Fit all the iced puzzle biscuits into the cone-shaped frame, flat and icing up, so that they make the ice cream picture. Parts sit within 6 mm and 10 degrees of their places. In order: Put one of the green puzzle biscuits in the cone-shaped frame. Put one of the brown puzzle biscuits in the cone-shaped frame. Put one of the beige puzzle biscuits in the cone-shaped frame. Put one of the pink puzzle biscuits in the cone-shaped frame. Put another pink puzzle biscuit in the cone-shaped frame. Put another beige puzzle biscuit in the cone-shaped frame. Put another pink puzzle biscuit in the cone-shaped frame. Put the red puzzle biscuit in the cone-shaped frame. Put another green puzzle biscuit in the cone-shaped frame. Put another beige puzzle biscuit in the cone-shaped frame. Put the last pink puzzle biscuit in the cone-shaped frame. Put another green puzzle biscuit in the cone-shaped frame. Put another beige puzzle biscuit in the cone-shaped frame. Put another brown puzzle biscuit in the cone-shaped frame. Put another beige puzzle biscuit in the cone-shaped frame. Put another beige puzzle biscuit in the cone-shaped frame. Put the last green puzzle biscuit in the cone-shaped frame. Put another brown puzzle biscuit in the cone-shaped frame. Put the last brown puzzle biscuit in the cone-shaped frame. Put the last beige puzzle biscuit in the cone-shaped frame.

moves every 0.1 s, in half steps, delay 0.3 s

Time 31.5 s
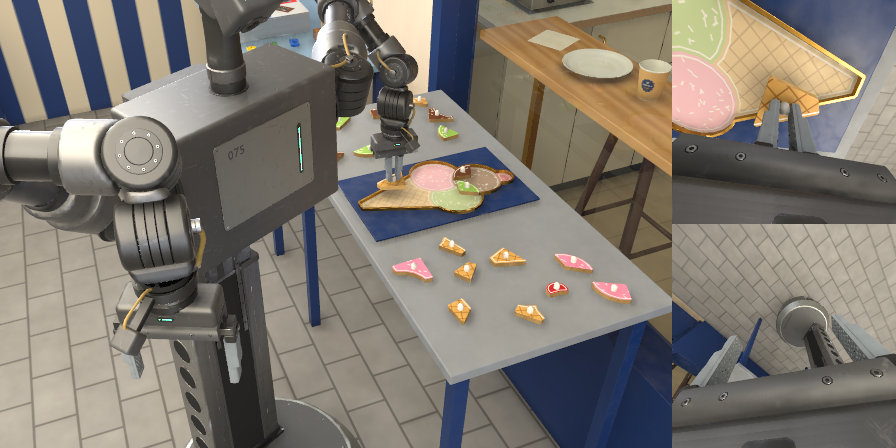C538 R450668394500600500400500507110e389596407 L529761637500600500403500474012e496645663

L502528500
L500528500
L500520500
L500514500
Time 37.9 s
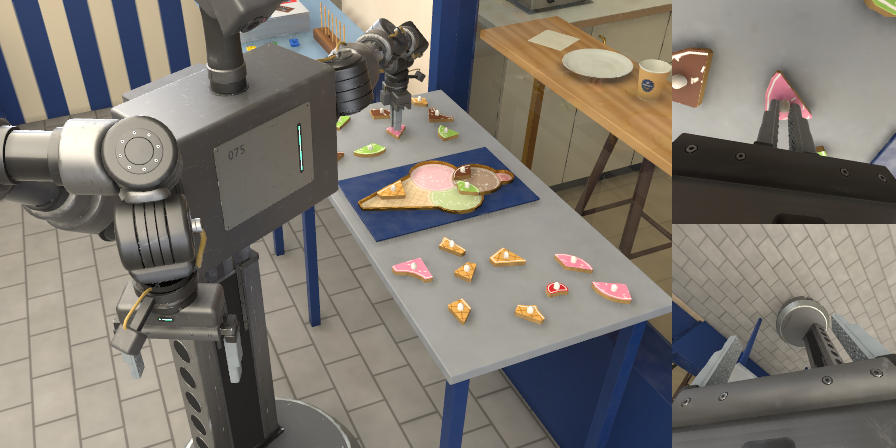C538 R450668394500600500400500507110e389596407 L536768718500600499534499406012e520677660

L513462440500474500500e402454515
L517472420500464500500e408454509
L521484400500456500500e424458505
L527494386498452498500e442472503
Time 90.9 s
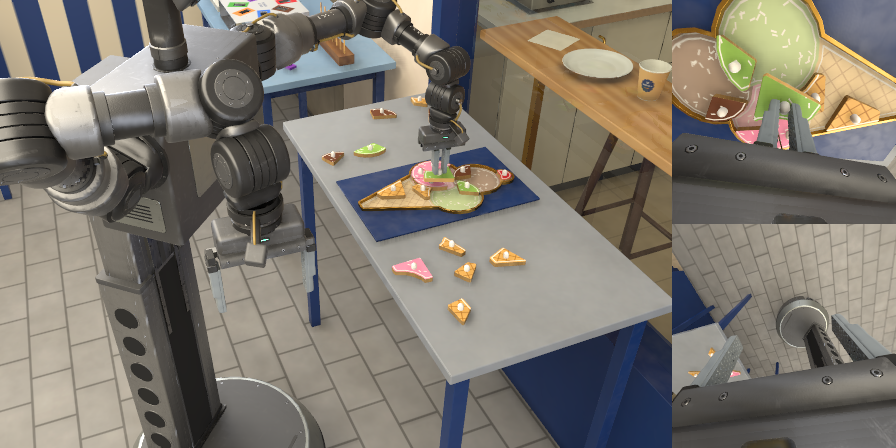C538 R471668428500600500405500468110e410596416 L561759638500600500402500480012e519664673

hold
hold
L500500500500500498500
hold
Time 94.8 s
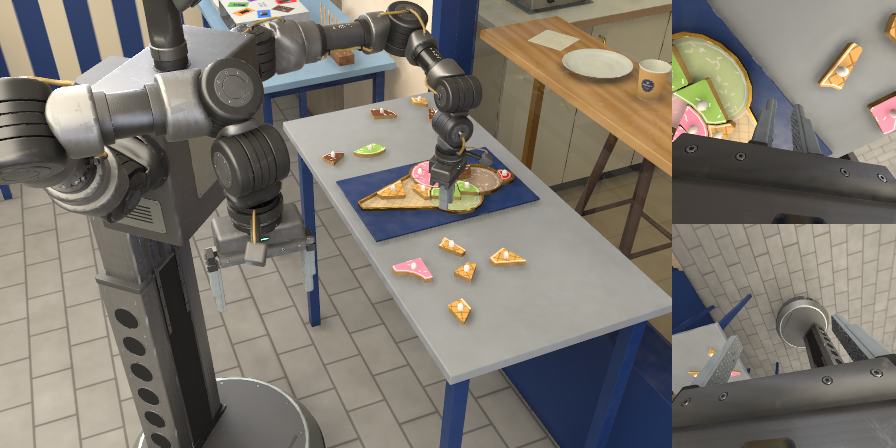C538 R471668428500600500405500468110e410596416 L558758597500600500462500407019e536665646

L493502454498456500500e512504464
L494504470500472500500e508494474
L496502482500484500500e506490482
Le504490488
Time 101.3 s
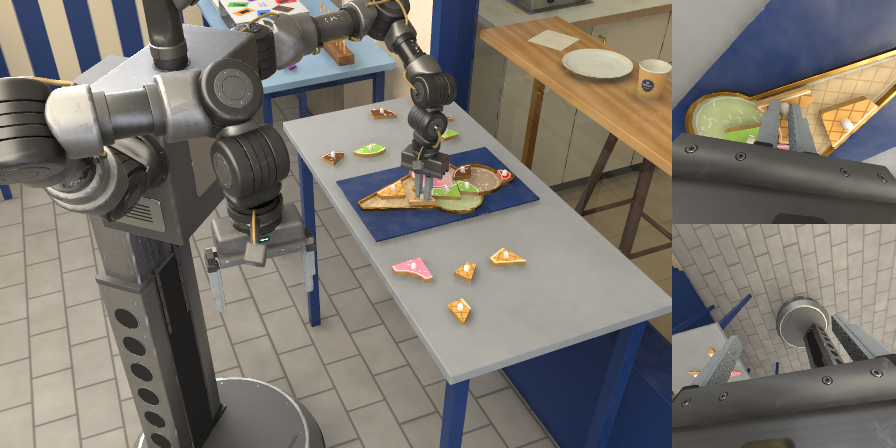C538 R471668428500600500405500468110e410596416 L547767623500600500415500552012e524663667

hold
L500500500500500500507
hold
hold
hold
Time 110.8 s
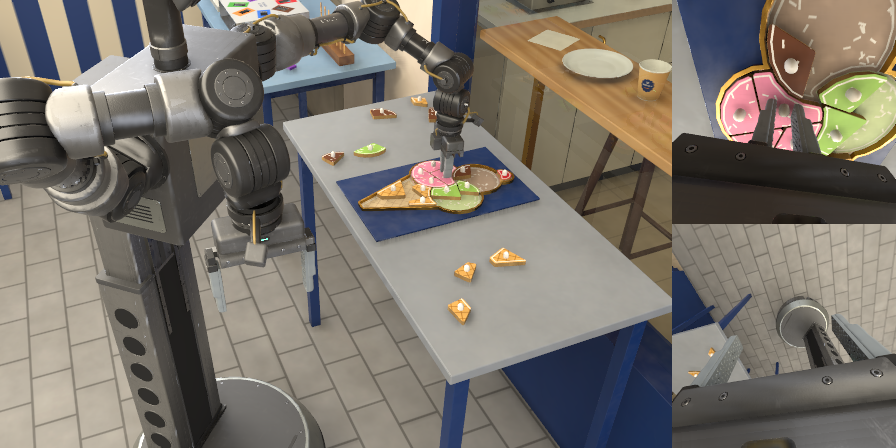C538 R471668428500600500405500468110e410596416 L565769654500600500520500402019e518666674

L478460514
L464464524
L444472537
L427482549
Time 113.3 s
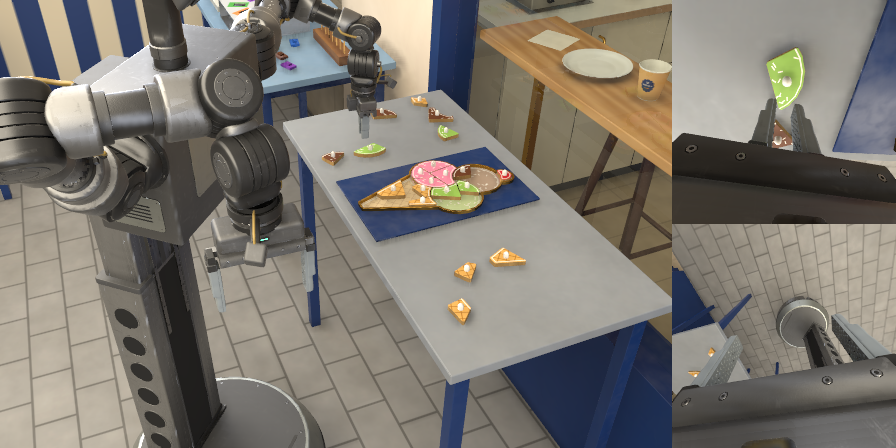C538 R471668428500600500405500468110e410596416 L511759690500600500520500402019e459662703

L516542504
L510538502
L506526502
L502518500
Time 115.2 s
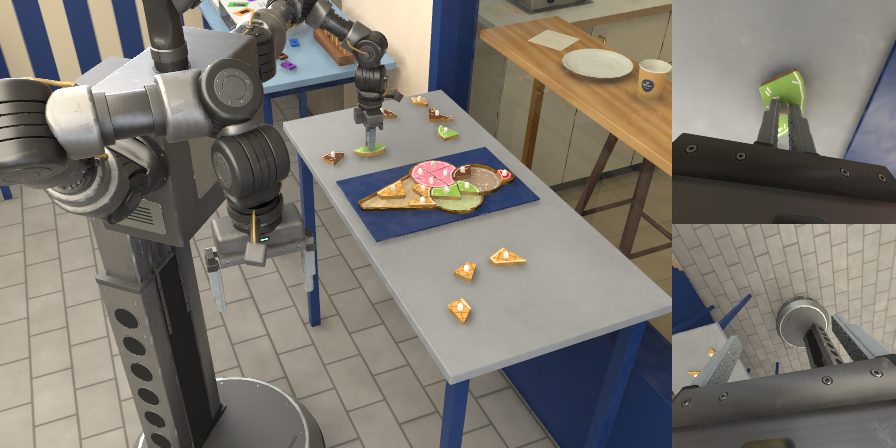C538 R471668428500600500405500468110e410596417 L516768691500600500520500402012e467663701

L533462452500516500500
L549474429500522500500
L561484413500528502500
L571494399500532502500
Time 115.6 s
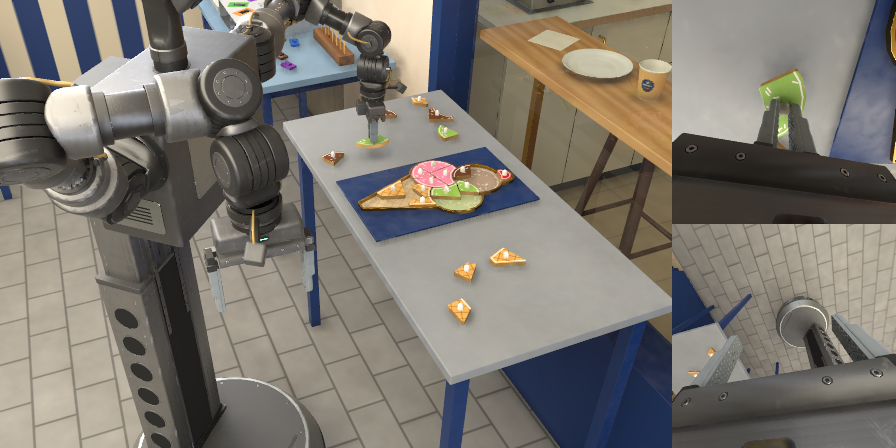C538 R471668428500600500405500468110e410596417 L519760686500600500514500401012e468662701

L575498393500532500500
L577500389500534500500
L579498389498534500500
L579498387498534500500e611502435
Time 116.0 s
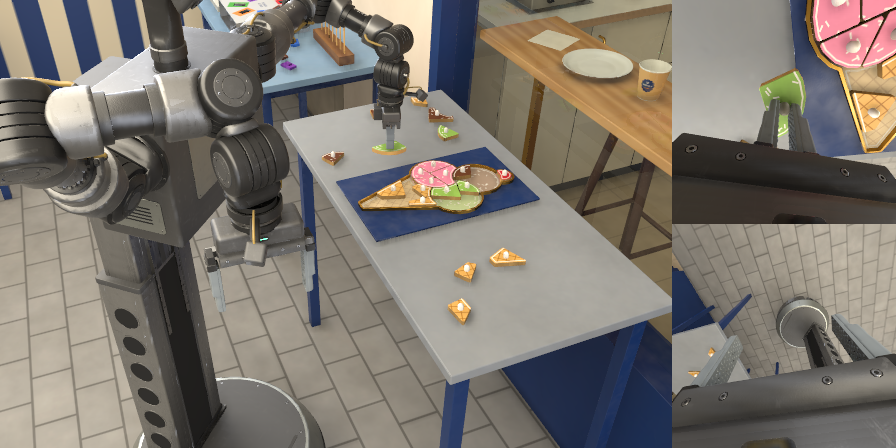C538 R471668428500600500405500468110e410596417 L532758668500600501494500400012e486663696

L577500389500534500500e605498427
L575500393500534500500e603496419
L571502399500532500500
L563506409500530498500
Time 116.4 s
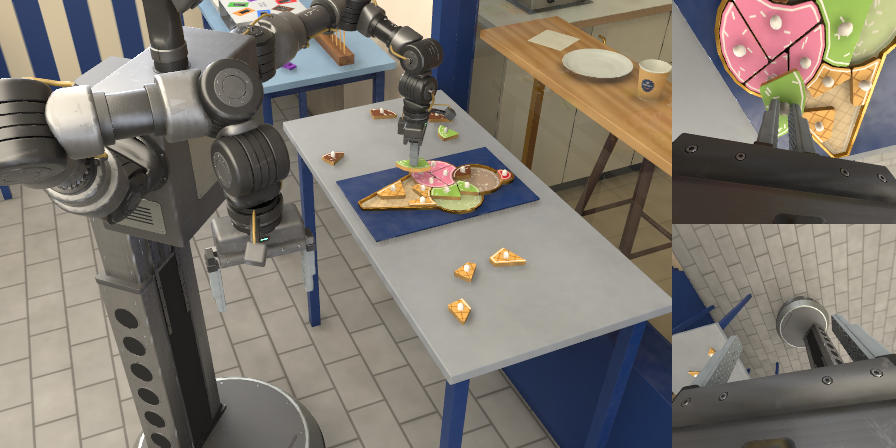C538 R471668428500600500405500468110e410596417 L547758646500600500471500404012e507663683

L551510423500528498500
L537512444500522500500
L527510460498514500500
L518508476498508500500
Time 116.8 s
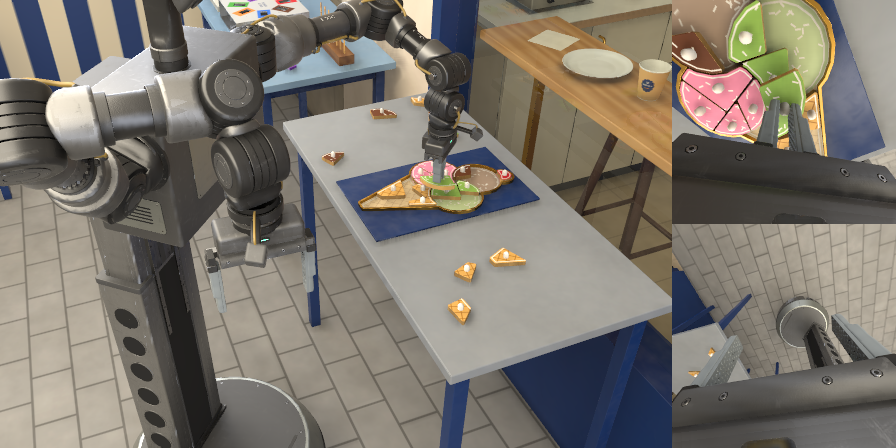C538 R471669428500600500405500468110e410596417 L560759628500600500452500412012e522664668

L510506488
L504504496
hold
hold
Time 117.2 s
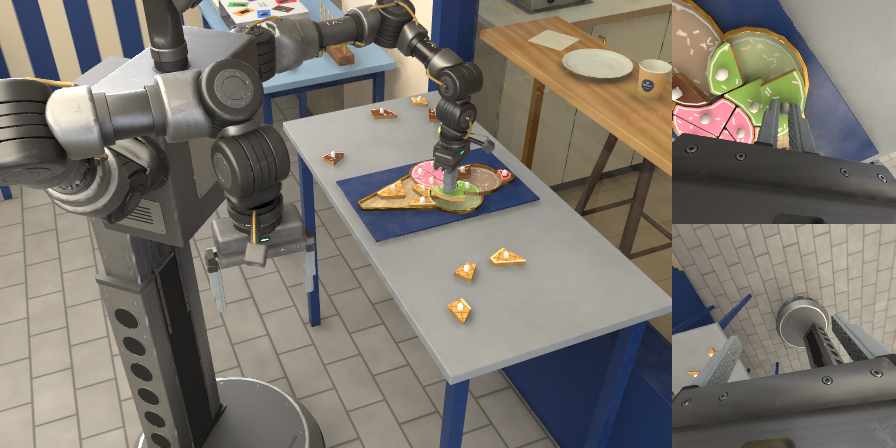C538 R471668428500600500405500468110e410596417 L564761622500600500446499416012e527665663

L500504500
L500508500502500498500
L500516500
L500522500
L500528500
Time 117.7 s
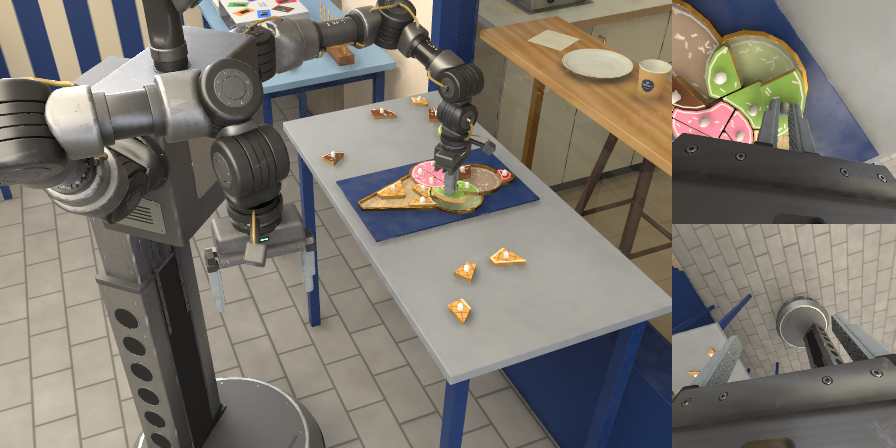C538 R471668428500600500405500468110e410596417 L564762622500600500446500416012e527666662

L500526500
L500522500
L500514500
hold
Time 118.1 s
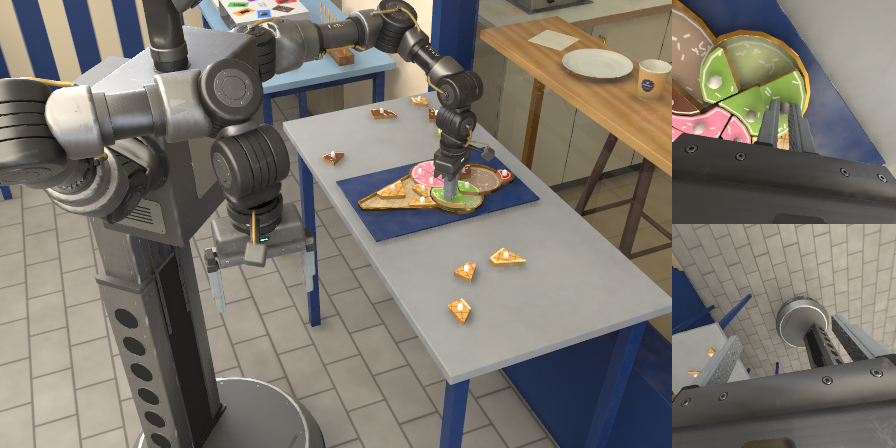C538 R471668428500600500405500468110e410596417 L564767622500600500446501416012e528668661

L500502500
hold
hold
L500500500500500500507
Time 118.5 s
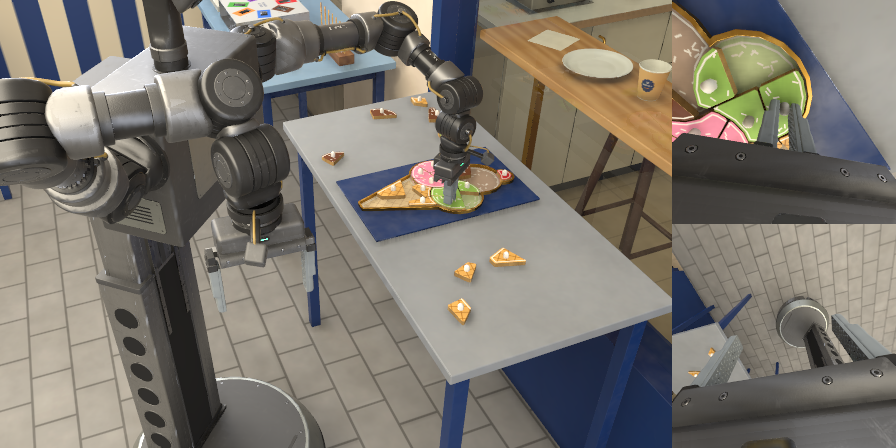C538 R471668428500600500405500468110e410596417 L564769622500600500446501416012e528669661

hold
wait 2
L500494500
L500482500
L500470496
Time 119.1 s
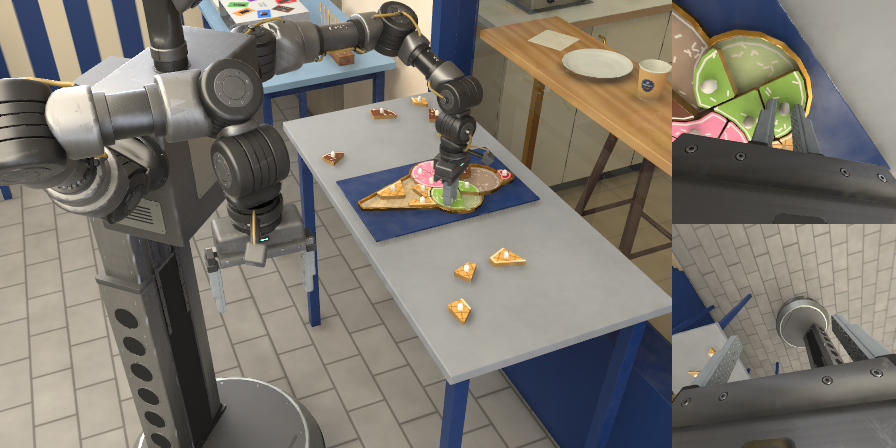C538 R471668428500600500405500468110e410596417 L564769622500600500446501416019e528669661

L504462490
L510460476
L517464458
L527472436e535482446
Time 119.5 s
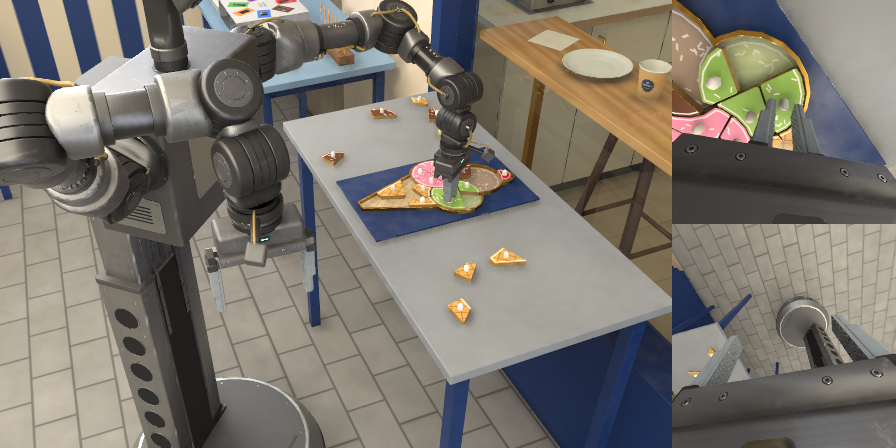C538 R471668428500600500405500468110e410596417 L564764622501600500446501416019e528667661

L537482418500500502500
L545490399
L551496387
L550498383
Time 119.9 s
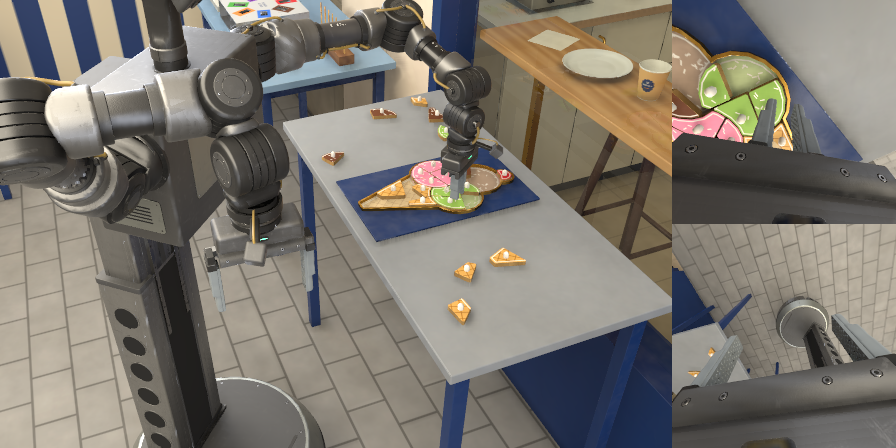C538 R471668429500600500405500468110e410596417 L569758611500600500446500416019e533664652

L549500387
L545502397
L539502411
L531502430
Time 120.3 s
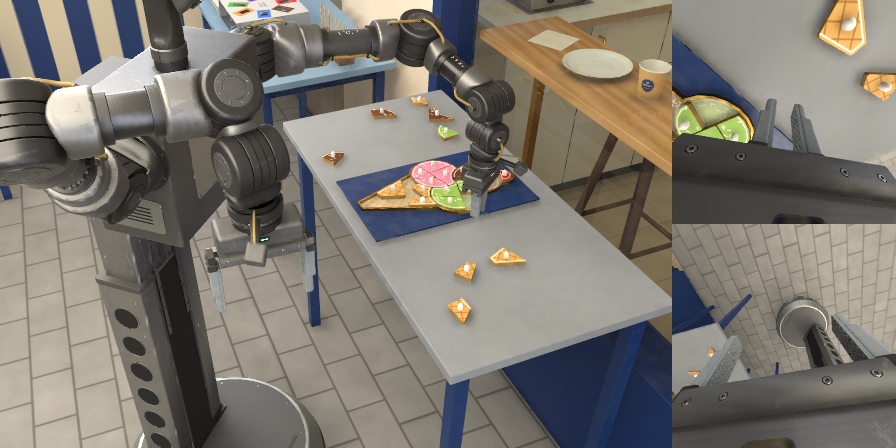C538 R471668428500600500405500468110e410596417 L579758589499600500446500416019e542665630

L523502450
L516504466
L508502480
L504502490
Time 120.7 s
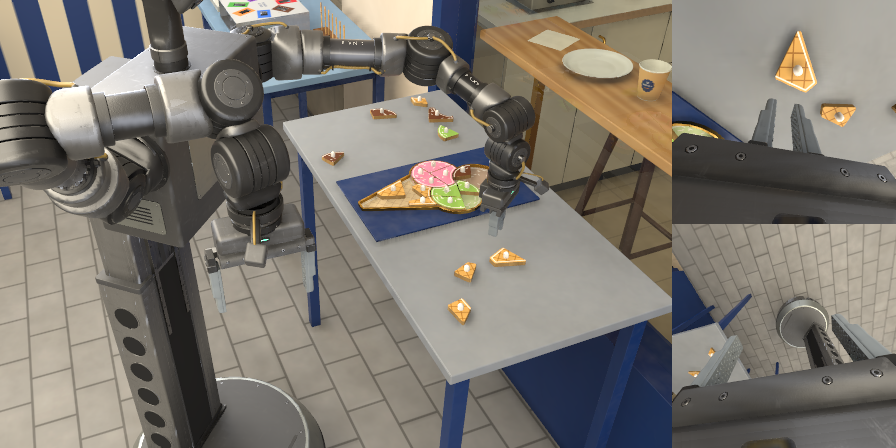C538 R471668428500600500405500468110e410596417 L585758574499600500446500416019e544667612

hold
hold
hold
L504508498
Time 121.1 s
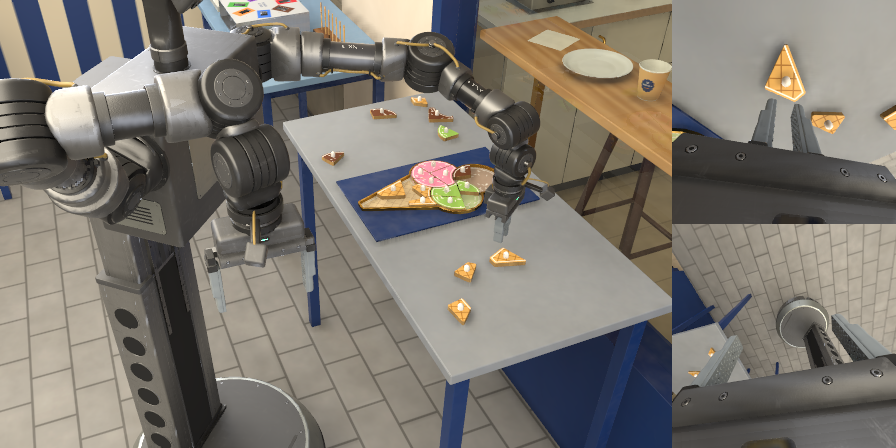C538 R471668428500600500405500468110e410596417 L586759572500600500446500416019e544667609

L508518494
L514532492
L516540490
L516542492500500498500
L510540494
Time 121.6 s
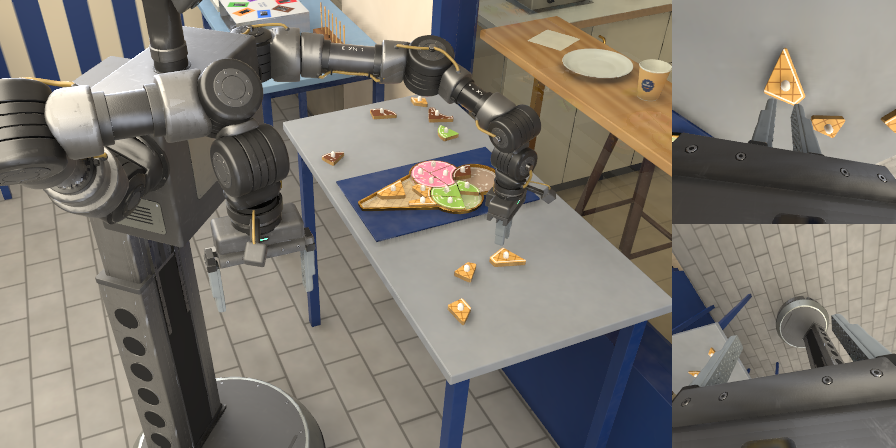C538 R471668428500600500405500468110e410596417 L588762571499600500446500416019e544669605

L506528498
L502518500
hold
hold
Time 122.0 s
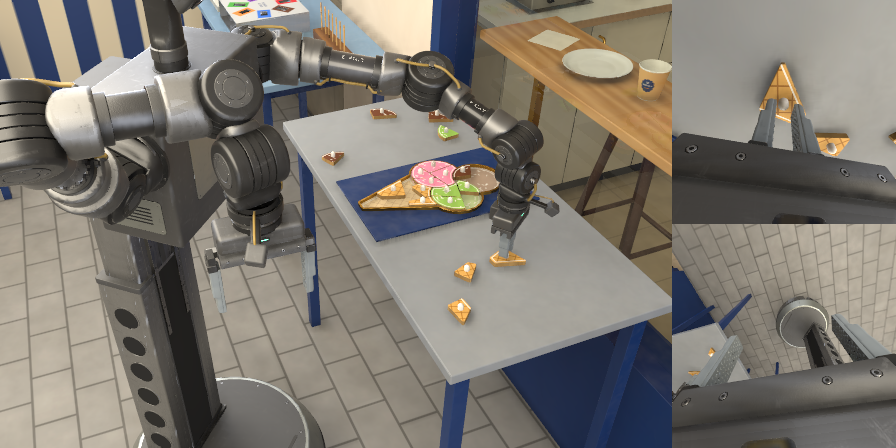C538 R471668428500600500405500468110e410596417 L590770569500600500446500416019e543675599

L500500498
hold
hold
L500500502500500500492
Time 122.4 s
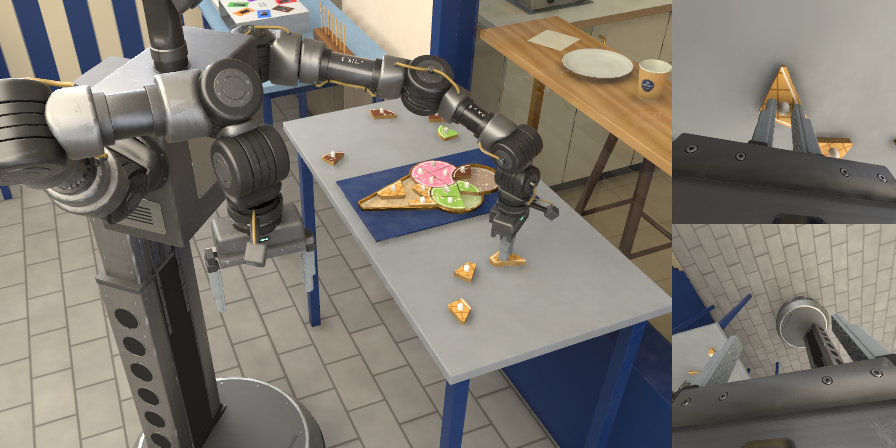C538 R471668428500600500405500468110e410596417 L590770569500600500446500416019e542676599

hold
hold
hold
L500492500
L500480500
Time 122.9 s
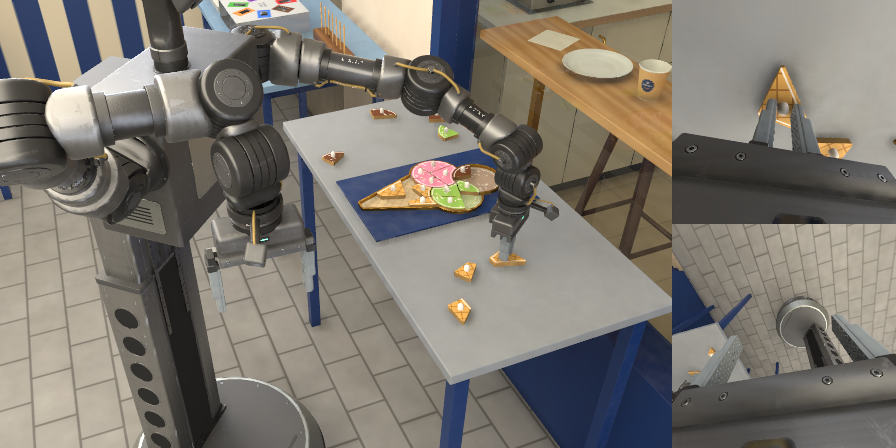C538 R471668428500600500405500468110e410596417 L590771569500600500446500416012e542676599

L496464502
L490454506
L478454516
L464458528500502500500
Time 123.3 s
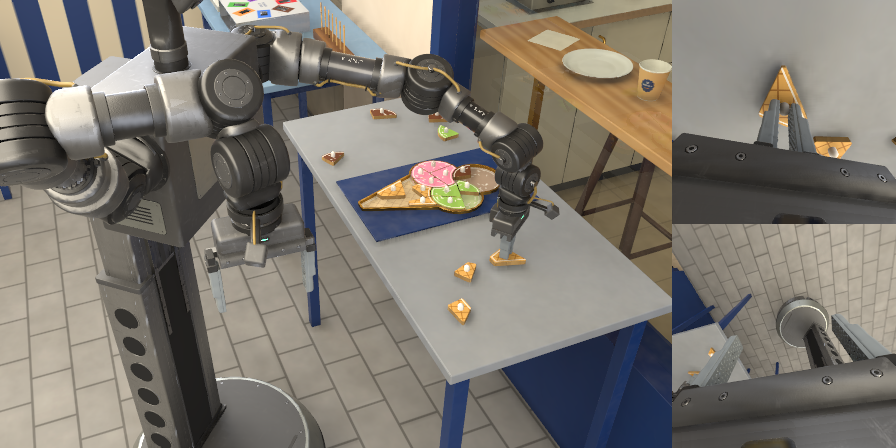C538 R471668428500600500405500468110e410596417 L590768569500600500446500416012e543673600

L445468543
L429478555
L415490565500502502500
L403496573e476490618
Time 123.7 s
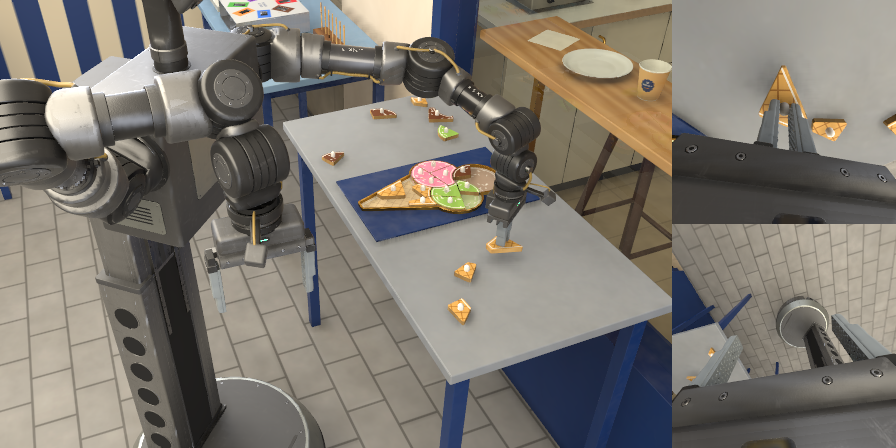C538 R471669428500600500405500468110e410596417 L585760573501600500445501416012e544667614

L397500577500504502500
L395500577
L397500577500504502500
L397500579
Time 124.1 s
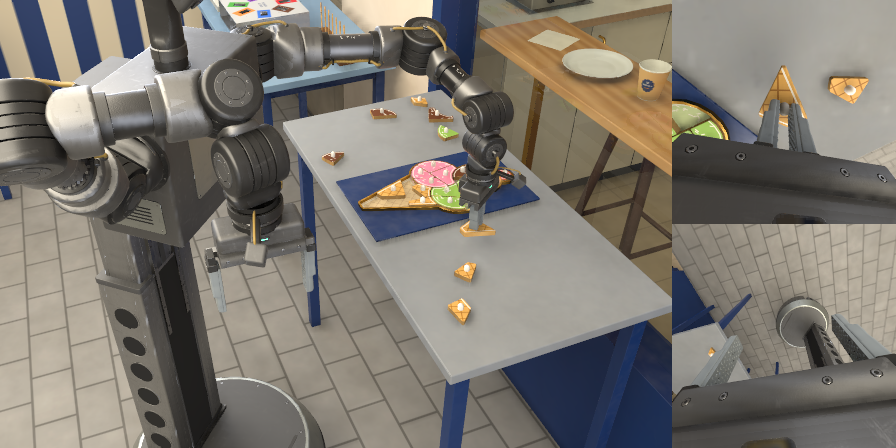C538 R471668428500600500405500468110e410597417 L569758586501600500445501417012e540665637

L395502579500502502500
L395502579500502502500e445500591
L397502577e443498583
L403502573500502502500e441496579
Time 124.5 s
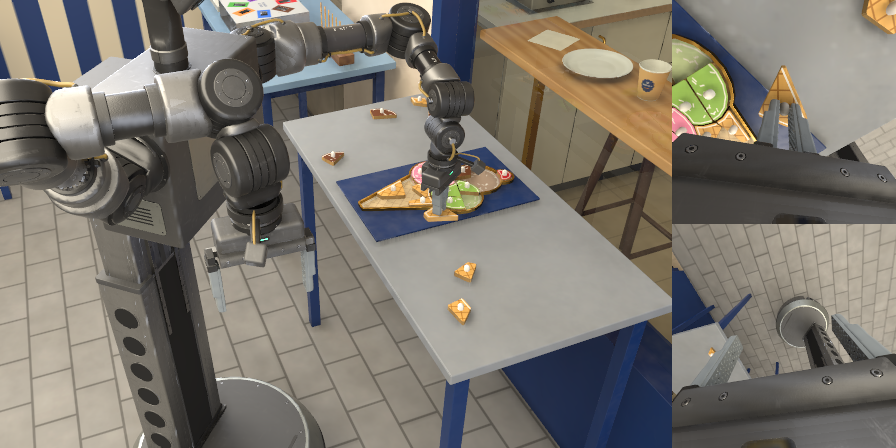C538 R471668428500600500405500468110e410597417 L549758601501600500443501418012e531666656

L411504565500504502500
L423508557
L439512545
L454514535
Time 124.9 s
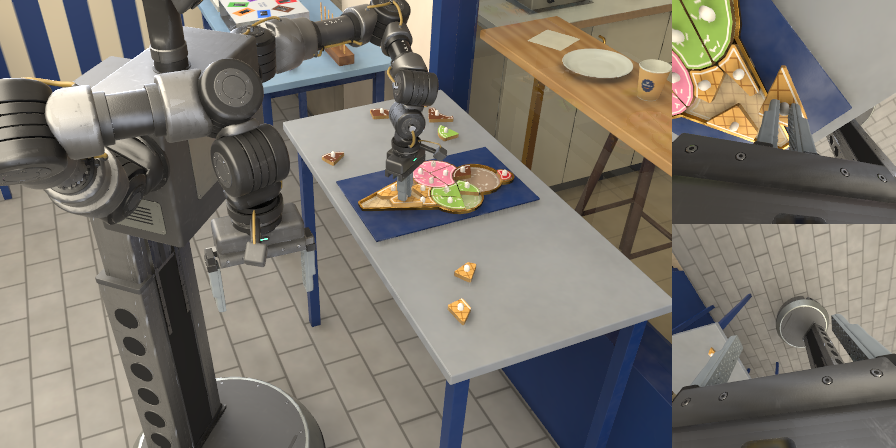C538 R471668428500600500405500468110e410597417 L530758615501600500442500419012e520666672

L470512522
L484508512
L492504506500502500500
L496502502
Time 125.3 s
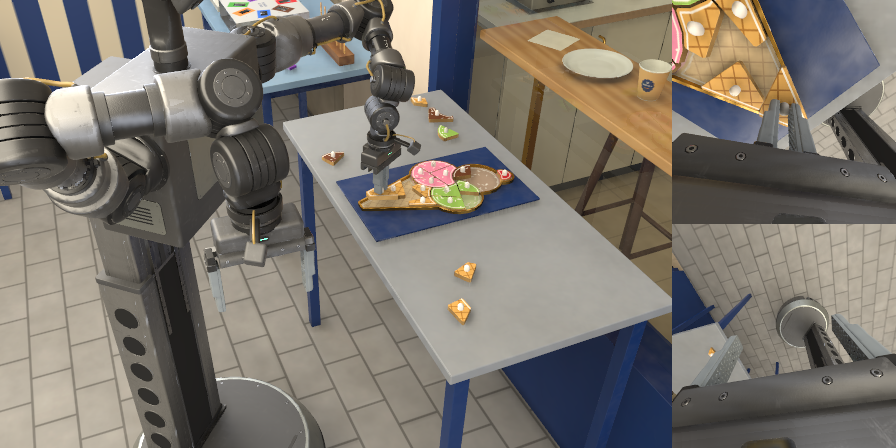C538 R471668428500600500405500468110e410597417 L518760624500600500441500419012e512667679

hold
hold
hold
L500504500
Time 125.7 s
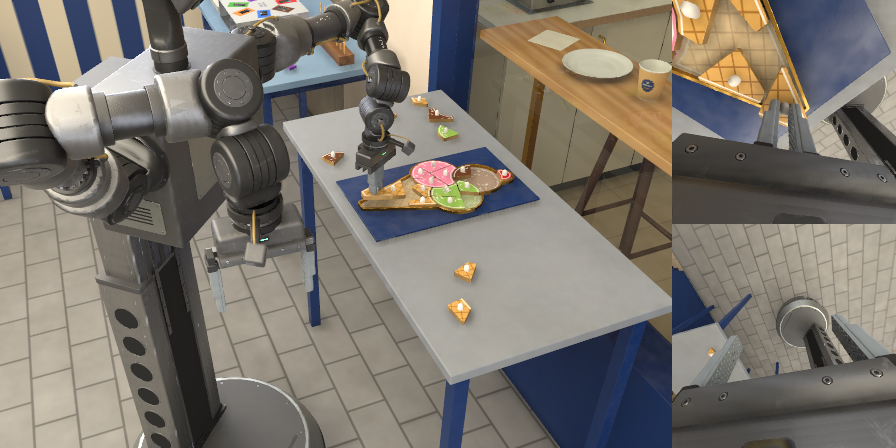C538 R471668428500600500405500468110e410597417 L517761625500600500440500420012e511667680

L500510500
L500518500
L500522500
L500526500
L500526502
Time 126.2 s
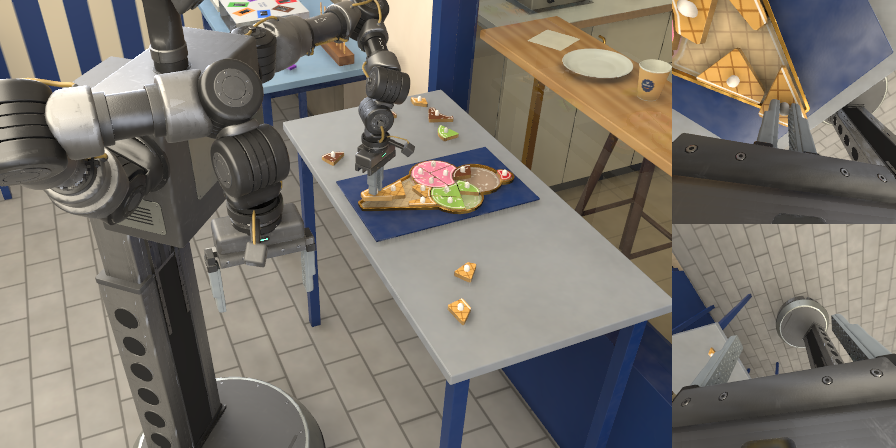C538 R471668428500600500405500468110e410597417 L517763625500600500440500420012e512668679

L500520500
L500514500
hold
hold
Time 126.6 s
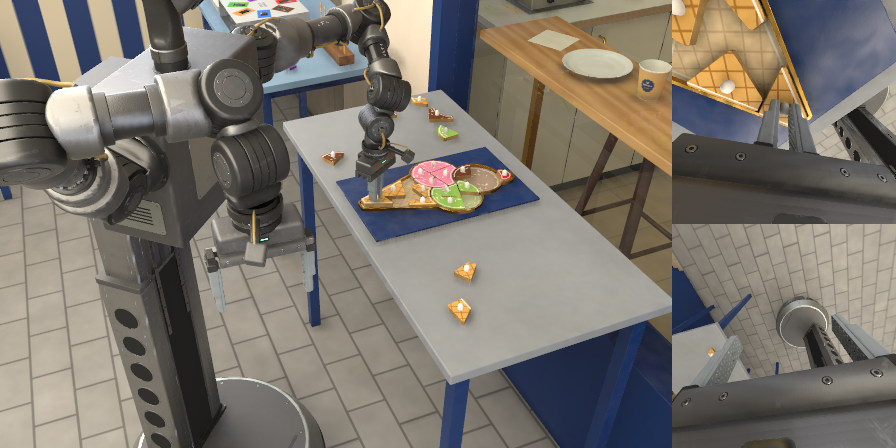C538 R471668428500600500405500468110e410597417 L517768625500600500440500420012e512670679

hold
L500500500500500500507
hold
hold
hold
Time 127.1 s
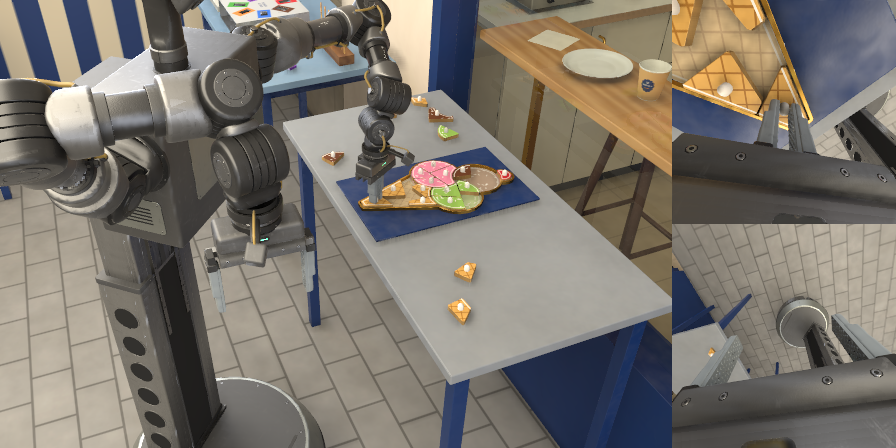C538 R471668428500600500405500468110e410597417 L517769625500600500440500420012e512671678

L500494500
L500484502
L498472504500498500500
L496462510
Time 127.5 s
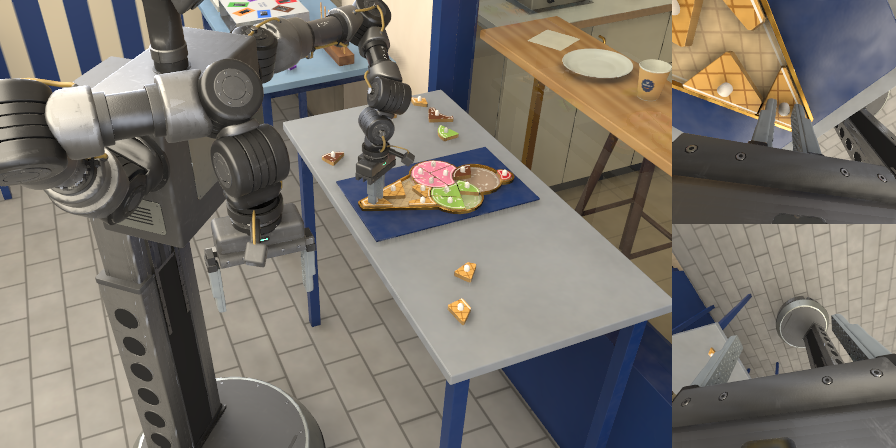C538 R471668428500600500405500468110e410597417 L517768625500600500440500420019e512671678

L494460524500494500500
L489464544500488500500
L481474566500482500500
L471482586500476500500
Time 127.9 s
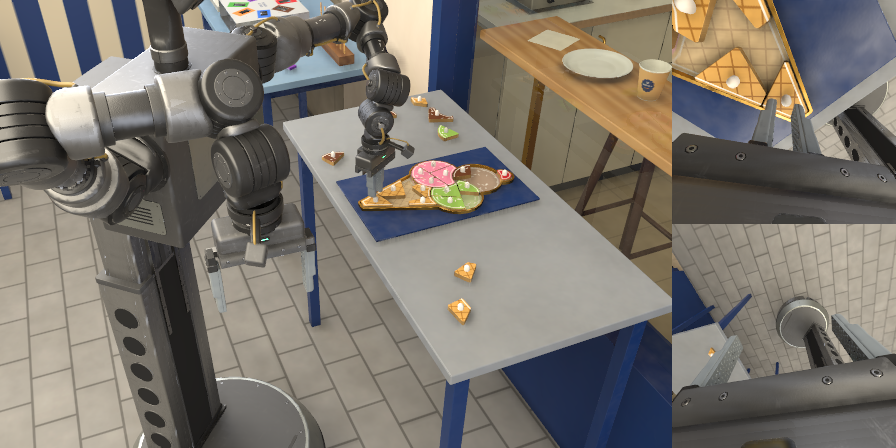C538 R471668428500600500405500468110e410597417 L516762627500600500442500419019e509668682

L461490603500472500500
L451496613500470500500
L443500615500470500500
Re500498500 L437500615500468500500e349484542
